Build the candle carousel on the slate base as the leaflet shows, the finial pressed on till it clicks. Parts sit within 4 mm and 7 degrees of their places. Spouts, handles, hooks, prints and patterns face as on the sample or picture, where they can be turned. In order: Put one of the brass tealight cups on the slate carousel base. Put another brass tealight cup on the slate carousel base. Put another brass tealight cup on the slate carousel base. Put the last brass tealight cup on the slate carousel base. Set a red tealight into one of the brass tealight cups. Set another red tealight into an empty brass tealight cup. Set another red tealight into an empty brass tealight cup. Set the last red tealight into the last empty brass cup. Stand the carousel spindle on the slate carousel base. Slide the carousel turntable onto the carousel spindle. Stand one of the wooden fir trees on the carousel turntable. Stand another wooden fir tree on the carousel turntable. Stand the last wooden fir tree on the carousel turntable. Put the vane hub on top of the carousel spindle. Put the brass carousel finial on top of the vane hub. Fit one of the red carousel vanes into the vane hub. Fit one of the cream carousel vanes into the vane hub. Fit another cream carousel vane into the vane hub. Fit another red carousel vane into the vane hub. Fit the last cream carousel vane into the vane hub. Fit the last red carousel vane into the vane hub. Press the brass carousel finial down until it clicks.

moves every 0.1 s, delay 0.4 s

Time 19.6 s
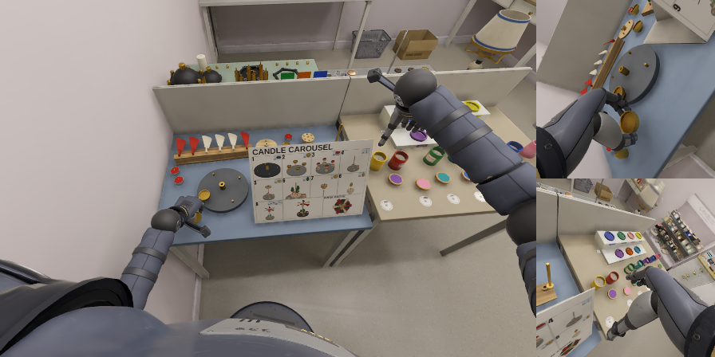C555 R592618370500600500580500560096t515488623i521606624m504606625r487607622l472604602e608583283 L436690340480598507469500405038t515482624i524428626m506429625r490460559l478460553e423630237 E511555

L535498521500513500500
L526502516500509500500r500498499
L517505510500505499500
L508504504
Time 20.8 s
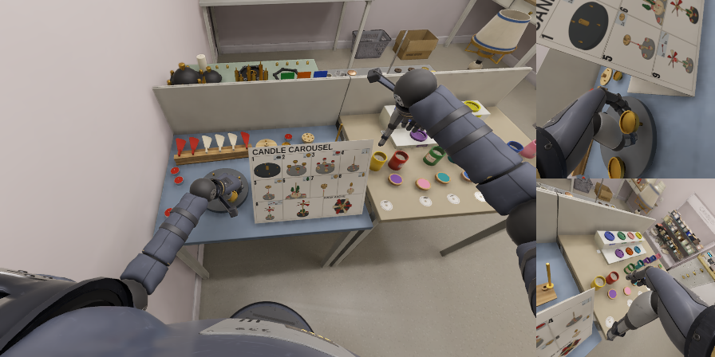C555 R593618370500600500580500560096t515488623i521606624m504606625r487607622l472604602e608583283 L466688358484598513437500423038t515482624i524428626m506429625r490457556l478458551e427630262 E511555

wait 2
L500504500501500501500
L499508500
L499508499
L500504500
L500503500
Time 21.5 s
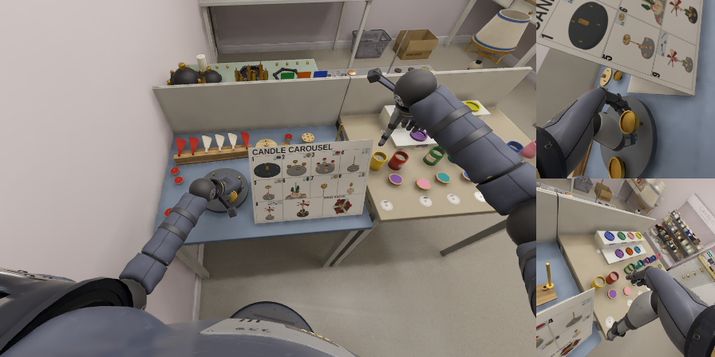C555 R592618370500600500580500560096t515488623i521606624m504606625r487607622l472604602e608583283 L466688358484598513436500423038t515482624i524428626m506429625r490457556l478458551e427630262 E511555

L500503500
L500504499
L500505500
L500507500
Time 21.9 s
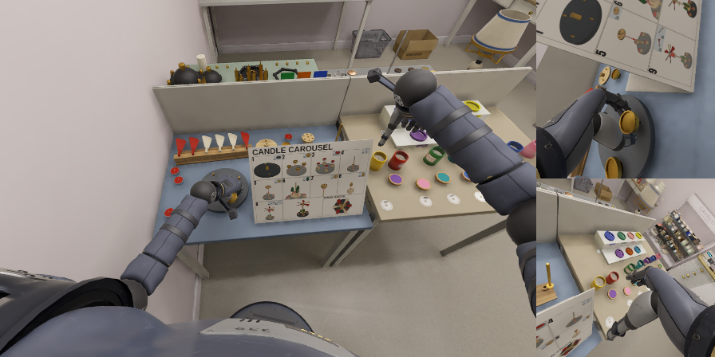C555 R592618370500600500580500561096t515488623i521606624m504606625r487607622l472604602e608583283 L466691359483598514436500423038t515482624i524428626m506429625r490457556l478458551e427630262 E511555

L500507500
L500504500
hold
hold
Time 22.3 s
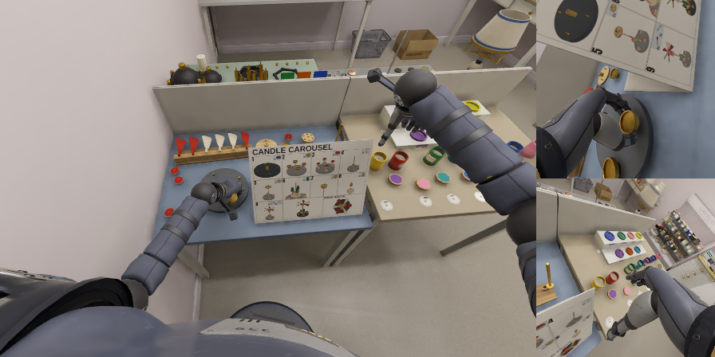C555 R592618370500600500580500561096t515488623i521606624m504606625r487607622l472604602e608583283 L466692359484598514436500423038t515482624i524428626m506429625r490457556l478458551e428631262 E511555

Lt501488498i499507499m500504499
Lt500496500i500502500m500501500
Lt500501500i500499500m500499500
Lt500502500i500498500m500498500
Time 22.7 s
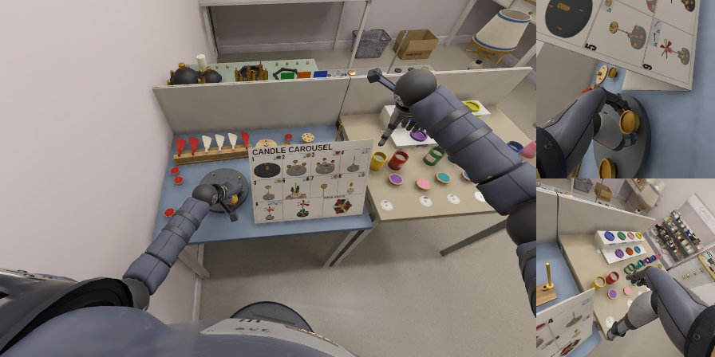C555 R592618370500600500580500561096t515488623i521606624m504606625r487607622l472604602e608583282 L466694359484598514436500423038t515482624i524428626m506429625r490457556l478458551e428631263 E511555

Lt500503500i500497500m500497500
Lt500504500i500496500m500496500
Li500494500m500494500r500502504l501501504
Ll500501503
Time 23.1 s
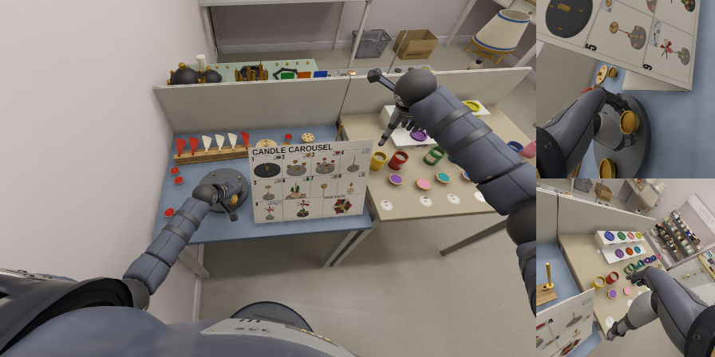C555 R592618370500600500580500561096t515488623i521606624m504606625r487607622l472604602e608583283 L466694359484598514436500423041t514483625i524427626m506428625r490457556l478458551e428631263 E511555

Lt501500500r500502506l501502506
Ll500501503
L500499499r500500504l500500503
L500492499r500500502l500500502
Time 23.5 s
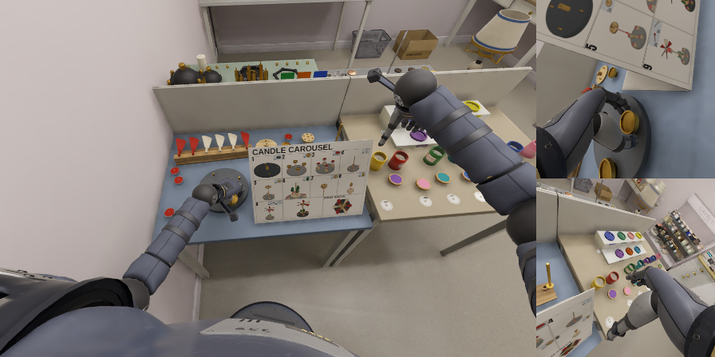C555 R592618370500600500580500561096t515488623i521606624m504606625r487607622l472604602e608583283 L466694359483598514436500423052t514487625i524420626m506421625r490459559l478459554e428631263 E511555

L500483500r500500502
L500472500r500500502
L500465499l501500501
L501456499e498500499
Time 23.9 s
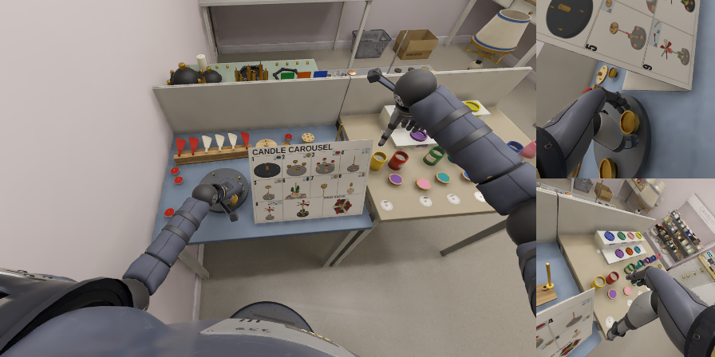C555 R592618370500600500580500560096t515488623i521606624m504606625r487607622l472604602e608583282 L466693358484598514436500423052t515487625i524420626m506420625r490459564l478460558e428631262 E511555

L503450498e499499501
L505447497
L506448496
L509449494
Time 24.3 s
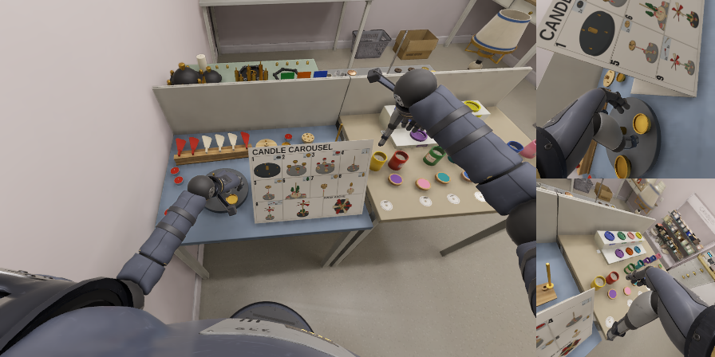C555 R592618370500600500580500561096t515488623i521606624m504606625r487607622l472604602e608583283 L466681358483598514436500423052t515487625i524420626m506420625r490459566l479461559e426630262 E511555

L513450491
L517458488
L521468486
L525479483
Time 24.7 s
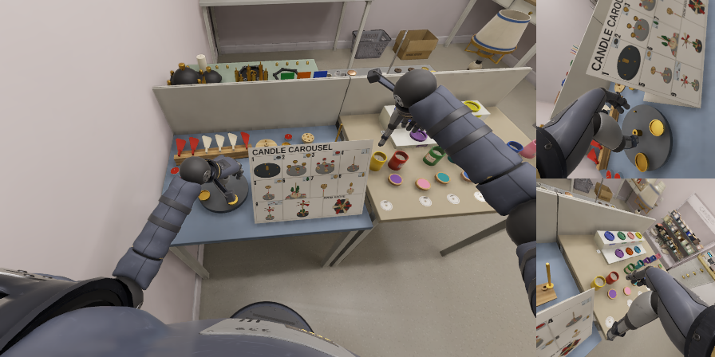C555 R592618370500600500580500560096t515488623i521606624m504606625r487607622l472604602e608583283 L468659357484598514436500423052t515487625i524420626m506420625r490459566l479461559e425630263 E511555

L529489479
L533496473e513505493
L535499466e508504491
L532500459e500502490
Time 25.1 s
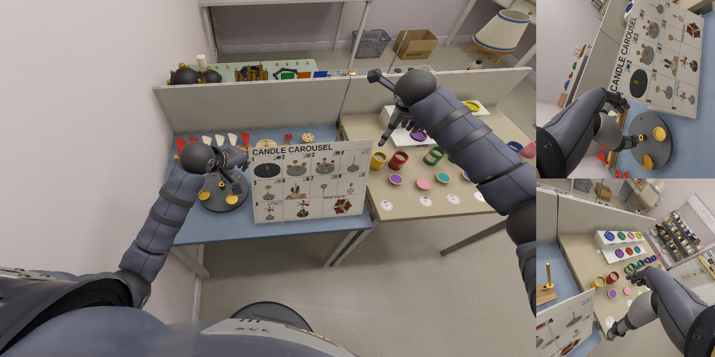C555 R592618370500600500580500560096t515488623i521606624m504606625r487607622l472604602e608583283 L477642350484598514436500423052t515487625i524420626m506420625r490459566l479461559e430630268 E511555

L527500455e497502488
L521501453e499503481
L515503453
L511508458
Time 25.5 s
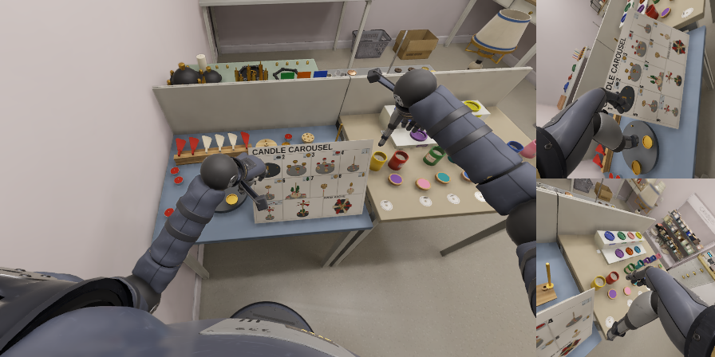C555 R592618370500600500580500561096t515488623i521606624m504606625r487607622l472604602e608583282 L491640336483598514436500423052t515487625i524420626m506420625r490459566l479461559e433631264 E511555

L508516465
L506527472
L505537478e492498467
L503544484
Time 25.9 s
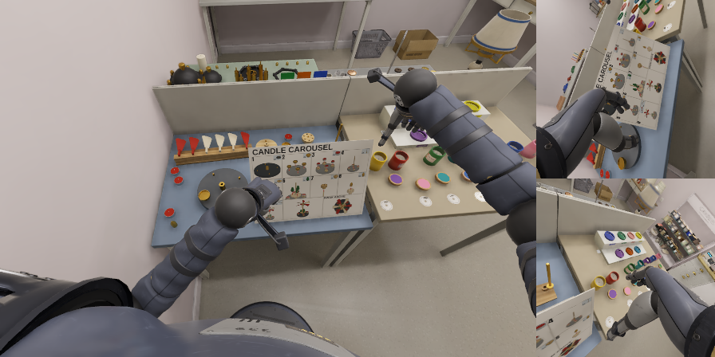C555 R592618370500600500580500561096t515488623i521606624m504606625r487607622l472604602e608583283 L499642317483598514436501423052t515487625i524420626m506420625r490459566l479461559e432633253 E511555

L502546489
L501539494
L500529498
L500515500
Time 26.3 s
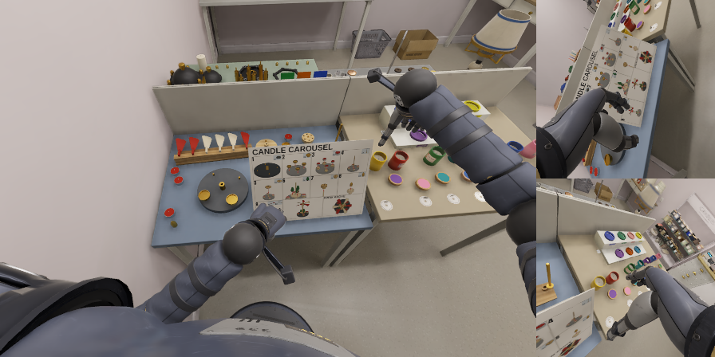C555 R592618370500600500580500561096t515488623i521606624m504606625r487607622l472604602e608583283 L501656307483598514436500423052t515487625i524420626m506420625r490459566l479461559e429632240 E511555

hold
L500500500
hold
L500500500
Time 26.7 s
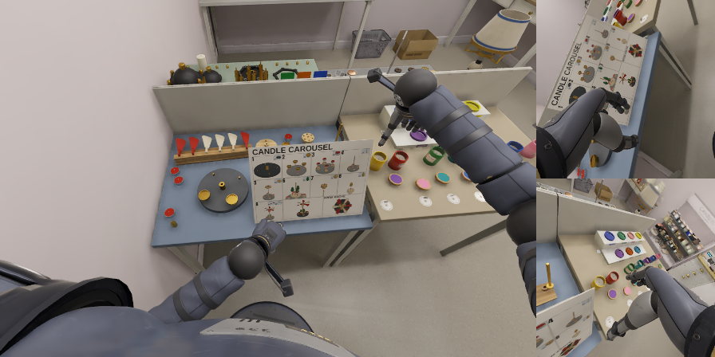C555 R592618370500600500580500561096t515488623i521606624m504606625r487607622l472604602e608583283 L501669305483598514436500423052t515487625i524420626m506420625r490459566l479461559e427631237 E511555

B502500505
B506500515
B511500526
R498501503 B515500536
B519501546
L499500501500499500500 B523501555
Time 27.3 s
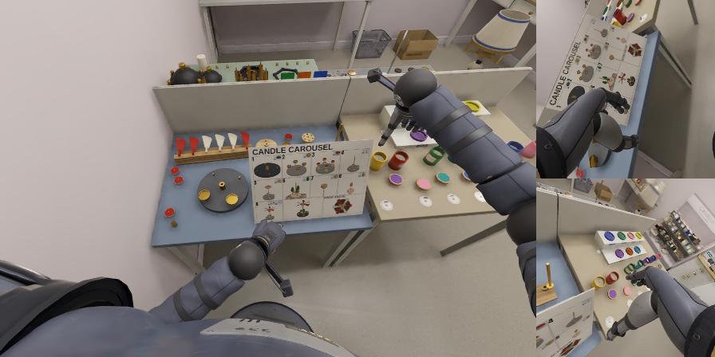C555 R592618370500600500580500560096t515488623i521606624m504606625r487607622l472604602e608583283 L501669306483598514436500423052t515487625i524420626m506420625r490459566l479461559e426631237 E511555

R498500501 B527501561
B529502567
L499500501 B531502574
B533502578
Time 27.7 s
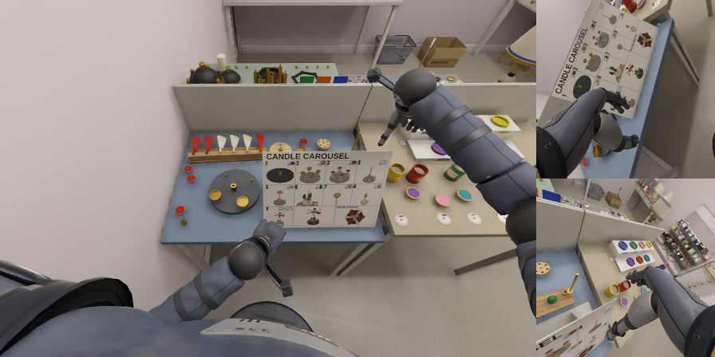C555 R592618370500600500580500560096t515488623i521606624m504606625r487607622l472604602e607583283 L501669306483598514436500423052t515487625i524420626m506420625r490459566l479461559e426631237 E511555

B534503579
B535503582
R498499500 B535503580
R499499500 B534503578
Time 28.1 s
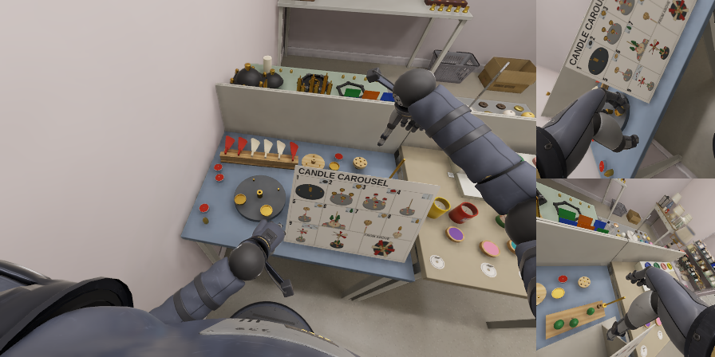C555 R592618370500600500580500561096t515488623i521606624m504606625r487607622l472604602e607583283 L501669306483598514437500423052t515487625i524420626m506420625r490459566l479461559e426631237 E511555

B532503575
B530502570
B528502564
L500500499 B525502559
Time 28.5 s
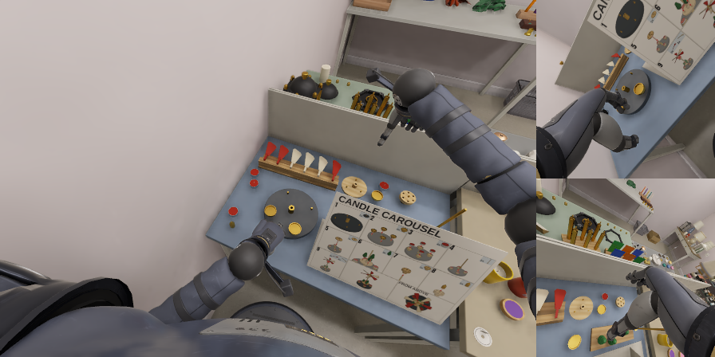C555 R592618370500600500580500561096t515488623i521606624m504606625r487607622l472604602e605583288 L501669306483598514437500423052t515487625i524420626m506420625r490459566l479461559e426631236 E511555

B522502551
B518501541
R501499498 B514501532
B510501523
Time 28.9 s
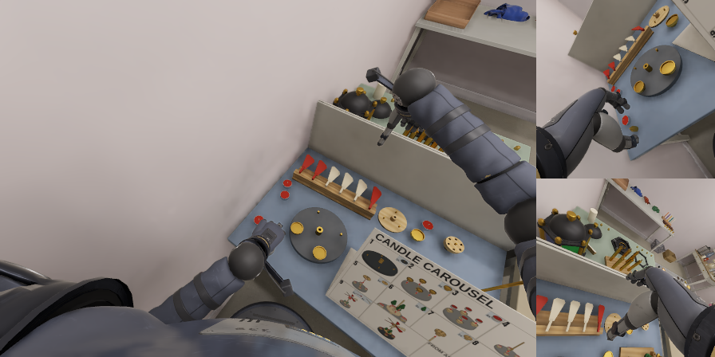C555 R592618370500600500580500560096t515488623i521606624m504606625r487607622l472604602e607583283 L501669306483598514437500423052t515487625i524420626m506420625r490459566l479461559e427631236 E511555

R501499497 L501499498 B505501513
R502500497
hold
hold
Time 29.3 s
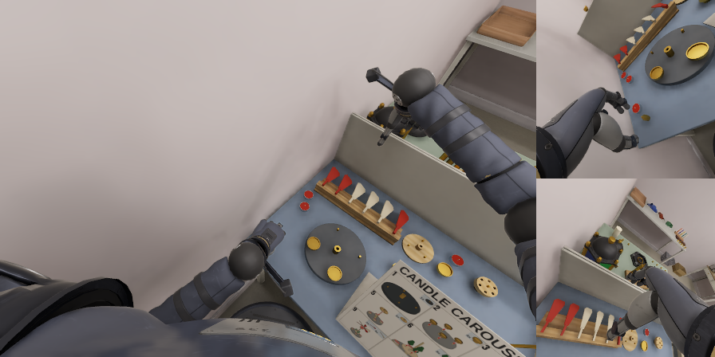C555 R592618370500600500580500560096t515488623i521606624m504606625r487607622l472604602e607583283 L501669305483598514437500423052t515487625i524420626m506420625r490459566l479461559e427631236 E511555

hold
R499500501
hold
hold
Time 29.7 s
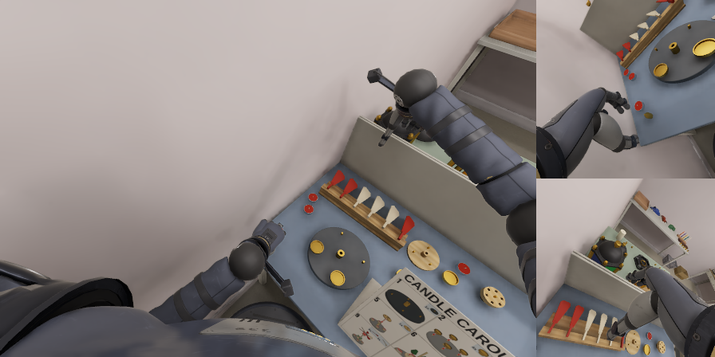C555 R593618370500600500580500560096t515488623i521606624m504606625r487607622l472604602e608583282 L501669306483598514437500423052t515487625i524420626m506420625r490459566l479461559e427631237 E511555

hold
B500500500 E498500
E482500
E453500
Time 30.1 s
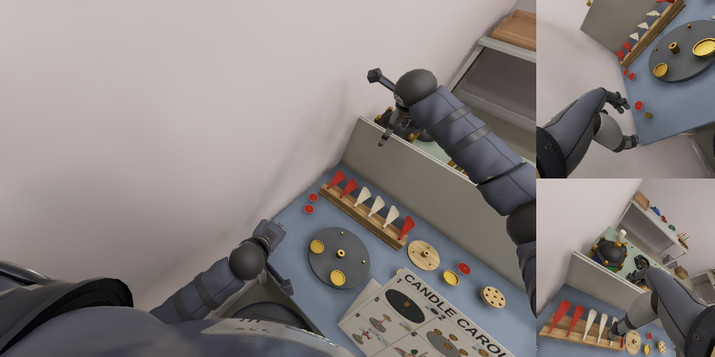C555 R592618370500600500580500560096t515488623i521606624m504606625r487607622l472604602e608583282 L501669306483598514437500423052t515487625i524420626m506420625r490459566l479461559e427631236 E511555

E418500
E389500
E374500
E376500
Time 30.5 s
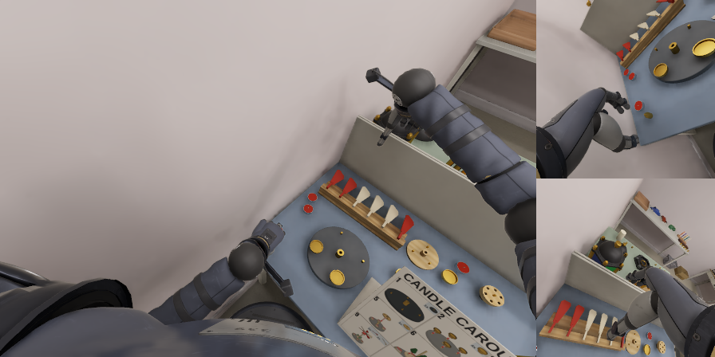C555 R590618371500600500579500562096t515488623i521606624m504606625r487607622l472604602e607583284 L500669306483598514438500422052t515487625i524420626m506420625r490459566l479461559e427631236 E510555

E394500
E427500
hold
hold
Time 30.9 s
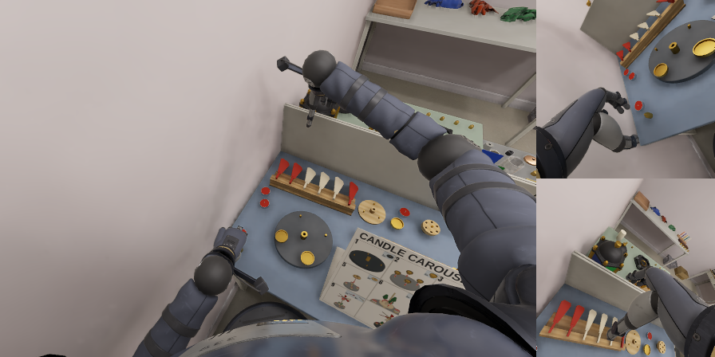C555 R528618395500600500548500588096t515488623i521606624m504606625r487607622l472604602e578583322 L471669299479598506474500403052t515487625i524420626m506420625r490459566l479461559e431631206 E487555

hold
hold
hold
hold
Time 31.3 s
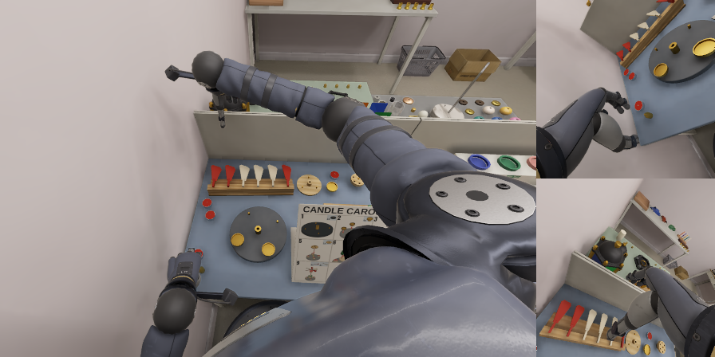C555 R465618394500600500512500599096t515488623i521606624m504606625r487607622l472604602e539583344 L448669283478598498512500401052t515487625i524420626m506420625r490459566l479461559e446631182 E465555

hold
Re502493503
Re504483507
Re505476509
Re505476508
Re504476507
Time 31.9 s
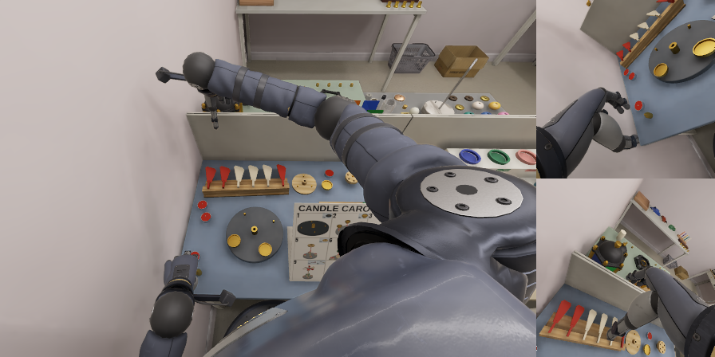C555 R463618393500600500511500599096t515488623i521606624m504606625r487607622l472604602e538582345 L447669283478598498513500401052t515487625i524420626m506420625r490459566l479461559e446631182 E465555

Re503476506
Re500473506
Re500473505
Re498473504
